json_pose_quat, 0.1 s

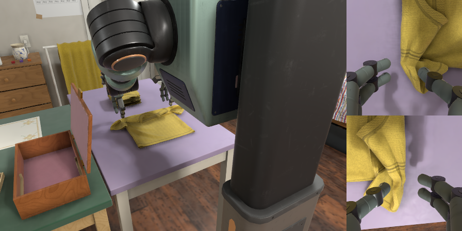R 667 -130 57, 5 4 -100, 100 0 5, 40, tips 0 -29 146, 12 27 147, -12 28 147. L 661 120 56, 3 -4 -100, -100 -1 -3, 39, tips 0 29 145, 12 -28 147, -12 -27 147. Base. Camera -369 362 563, 79 -40 -46, -46 -89 -3
{"right": {"position": [0.667, -0.130, 0.057], "rotation": [0.002, 0.705, 0.709, 0.031], "gripper": 0.040, "thumb": [0.000, -0.029, 0.146], "index": [0.012, 0.027, 0.147], "middle": [-0.012, 0.028, 0.147]}, "left": {"position": [0.661, 0.120, 0.056], "rotation": [0.005, 0.709, -0.705, 0.023], "gripper": 0.039, "thumb": [0.000, 0.029, 0.145], "index": [0.012, -0.028, 0.147], "middle": [-0.012, -0.027, 0.147]}, "base": [0.000, 0.000, 0.000]}

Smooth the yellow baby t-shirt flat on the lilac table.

{"right": {"position": [0.669, -0.130, 0.071], "rotation": [0.005, 0.705, 0.708, 0.037], "index": [0.012, 0.028, 0.147]}, "left": {"position": [0.663, 0.119, 0.070], "rotation": [0.001, 0.709, -0.705, 0.030], "thumb": [0.000, 0.028, 0.145], "middle": [-0.012, -0.028, 0.147]}}
